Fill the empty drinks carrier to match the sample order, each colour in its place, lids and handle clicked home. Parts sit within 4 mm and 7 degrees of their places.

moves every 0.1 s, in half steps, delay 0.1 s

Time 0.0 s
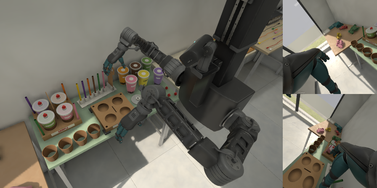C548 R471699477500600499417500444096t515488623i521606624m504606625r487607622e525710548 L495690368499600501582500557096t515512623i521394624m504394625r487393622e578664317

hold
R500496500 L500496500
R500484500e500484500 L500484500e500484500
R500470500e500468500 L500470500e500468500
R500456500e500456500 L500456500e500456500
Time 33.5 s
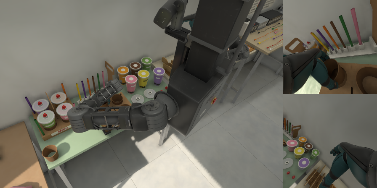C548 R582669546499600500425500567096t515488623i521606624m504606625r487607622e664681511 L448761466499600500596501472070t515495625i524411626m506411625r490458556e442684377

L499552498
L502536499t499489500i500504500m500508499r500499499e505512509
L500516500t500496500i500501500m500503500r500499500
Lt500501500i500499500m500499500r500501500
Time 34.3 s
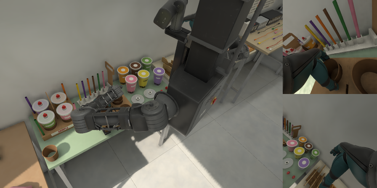C548 R582669546499600500425500566096t515488623i521606624m504606625r487607622e664681511 L448771466498600500596502472077t515499625i524407626m506407625r490458557e444689379

Li500497500r500502506
Lr500501505
Lr500500504
hold
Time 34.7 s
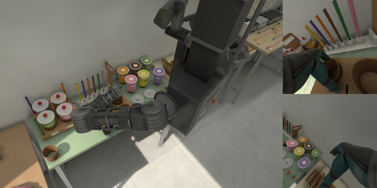C548 R582669546499600500425500567096t515488623i521606624m504606625r487607622e664681511 L448771466498600500596502472088t515504625i524402626m506401625r490460564e444689379

hold
L500478500
L498454496t500504499i500497500m500497500
L486444471500498500500
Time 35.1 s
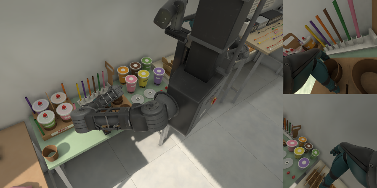C548 R582669546499600500425500567096t515488623i521606624m504606625r487607622e664681511 L448770466498600500596502472088t515504625i524402626m506401625r490459566e444688378

L475452441500496500500
L465472412500494500500e488466414
L459490397500492500500
L457500392499492498500
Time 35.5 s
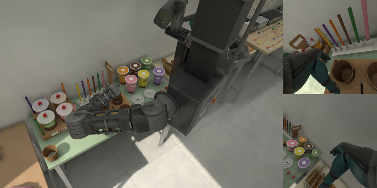C548 R582669546499600500425500566096t515488623i521606624m504606625r487607622e664681511 L443760456498600501597502474094t515508624i524399626m506399625r490459566e441682366

L456502390499492498500
L450500393500492500500
L447500395500492500500e526470404
L441500400500492500500
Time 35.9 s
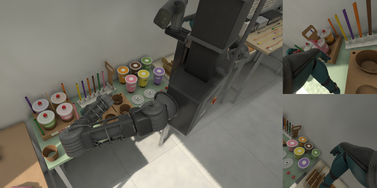C548 R582669546499600500425499566096t515488623i521606624m504606625r487607622e664681511 L434760433498600501598502480094t515508624i524399626m506398625r490459566e444678344

L436500404500492500500
L431500407499492498500
L424500411499492498500
L417500416500490500500
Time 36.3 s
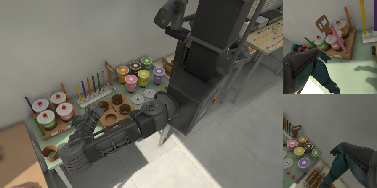C548 R582669546499600500425499567096t515488623i521606624m504606625r487607622e664681511 L421760413499600500599501485094t515508624i524399626m506399625r490459566e451672326

L413502421500492500500
L410500424500492500500
L408500428500492500500
L409500430500492500500
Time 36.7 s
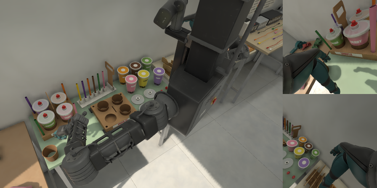C548 R582669546499600500425500567096t515488623i521606624m504606625r487607622e664681511 L404761396499600500600501491094t515508624i524399626m506398625r490459566e457669317

L412500432502492499500
L429500444
L449500461501496502500
L475500481
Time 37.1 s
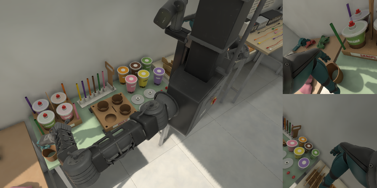C548 R582669546499600500425500567096t515488623i521606624m504606625r487607622e664681511 L386761382500600501600500496094t515508624i524399626m506398625r490459566e458668315

hold
L500500500
hold
L500504500t500499500i500501500m500501500
L500514500499498498500t500494501i500499500m500502500
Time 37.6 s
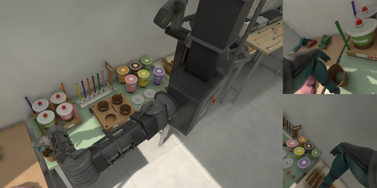C548 R582669546499600500425500567096t515488623i521606624m504606625r487607622e664681511 L383761379499600501600501497094t515508624i524399626m506398625r490459566e458668316

L501528502t500499500i500500499m500501500
L501542502
L501548502t500495500i500505500m500506500e482508522
L499540498t500488500i500512500m500512500e488506517
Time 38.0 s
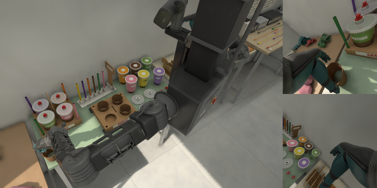C548 R582669546499600500425500567096t515488623i521606624m504606625r487607622e664681511 L383766380500600501600500498091t515506624i524400625m506400625r490459566e457669318

L498526501t500488500i500512500m500512500
L501516497t500491500i500510500m500505500
Lt500496501i500499501m500501500
Lt501489501i499501501m500504500r500500497
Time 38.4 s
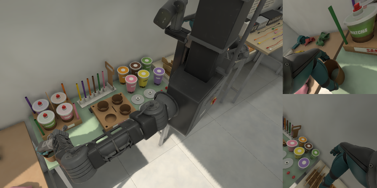C548 R582669546499600500425500567096t515488623i521606624m504606625r487607622e664681511 L383772379500600501600500498072t515497624i524410625m506409625r490459566e455671320

Lt501483501i499504501m500507500
Lt500485500i499506500r500500497
Lt500485499i499508500m500510499r500500497
hold
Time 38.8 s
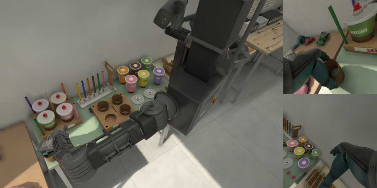C548 R582669546499600500425500567096t515488623i521606624m504606625r487607622e664681511 L383772379500600501600500498070t516494625i524409626m506409625r490459563e455671320

L503498501r500500497
L508482507r500499497
L519466515
L546466537r500499498
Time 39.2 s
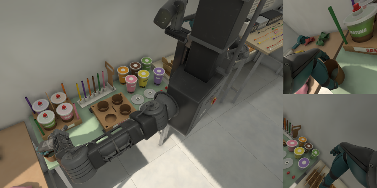C548 R582669546499600500425500567096t515488623i521606624m504606625r487607622e664681511 L384771380500600501600500498070t515495625i524410626m506410625r490459559e455670320

L574476557
L590484571r500499498
L591486573
L591484573
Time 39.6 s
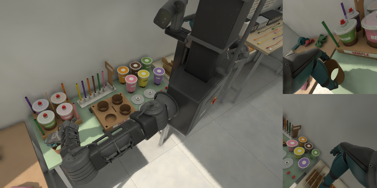C548 R582669546499600500425500567096t515488623i521606624m504606625r487607622e664681511 L397765390500600501600500498070t515495625i524410626m506410625r490458557e456669319

L591482573500500500500e480504530
L592484572e477510539
L589482574e474510542
L591486570
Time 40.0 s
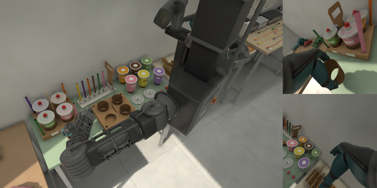C548 R582669546499600500425500567096t515488623i521606624m504606625r487607622e664681511 L415762406499600501600501498070t515495625i524410626m506410625r490457556e452671324

L591482573
L591484573
L591484573t499485499
L590484571e473520590
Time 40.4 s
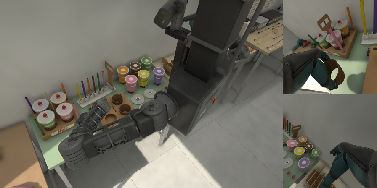C548 R582669546499600500425500567096t515488623i521606624m504606625r487607622e664681511 L434758421500600501600500498070t515495625i524410626m506410625r490457556e447675336

L590484571
L590486571
L586492569
L567506553
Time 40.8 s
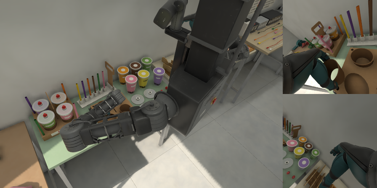C548 R582669546499600500425500567096t515488623i521606624m504606625r487607622e664681511 L453755436500600501600500498070t514495624i524410626m506410625r490457556e442680355

L542518535e503520559
L521516514
L504506504
hold
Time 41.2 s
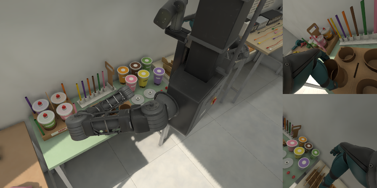C548 R582669546499600500425500566096t515488623i521606624m504606625r487607622e664681511 L463757444500600501600500498070t514495624i524410626m506410625r490457556e442685368

L500500500500502500500
hold
L500502500
L498518501
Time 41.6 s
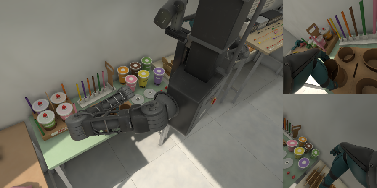C548 R582669546499600500425500567096t515488623i521606624m504606625r487607622e664681511 L463757444500600501600500497070t514495624i524410626m506410625r490457556e442685368

L498536501499500503500
L500552500
L500558500
L500550500
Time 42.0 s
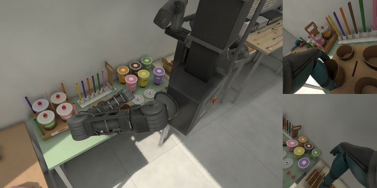C548 R582669546499600500425500567096t515488623i521606624m504606625r487607622e664681511 L463764444499600500600501497070t514495624i524410626m506410625r490457556e443688369

L500534500t501488500i500505500m500506500
L500518500t500496500i500502500m500502500
Lt500501500i500499500m500499500
Lt500503500i500497500m500497500
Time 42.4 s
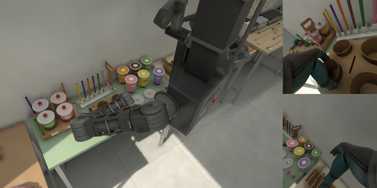C548 R582669546499600500425500567096t515488623i521606624m504606625r487607622e664681511 L463771444499600500600501497070t515495624i524410626m506409625r490457556e444692370

Lt500505500i500495500m500495500
Lt500510500i500491500m500492500r500502504
Lt500507500i500495500m500495500r500503506
Lt500503500m500498500r500502506
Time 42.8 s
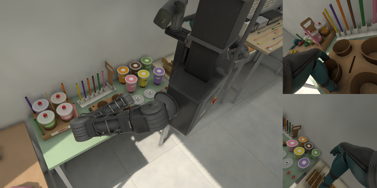C548 R582669546499600500425500567096t515488623i521606624m504606625r487607622e664681511 L463772444499600500600501497088t515504624i524401626m506402625r490459558e445692370

Lr500500506
hold
Lr500500503
hold
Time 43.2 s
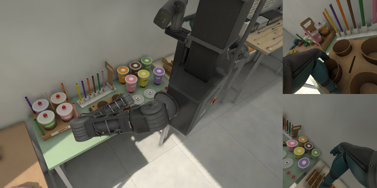C548 R582669546499600500425500567096t515488623i521606624m504606625r487607622e664681511 L463772444499600500600501497089t514505624i524402626m506401625r490460566e445692370

hold
R490520498500496500500 L500480500e496486500
R480544496500490500500 L499458498e491476496
R467574497500482500500 L489440492500506500500e487464479
R460592496500478500500 L479436486499514498500
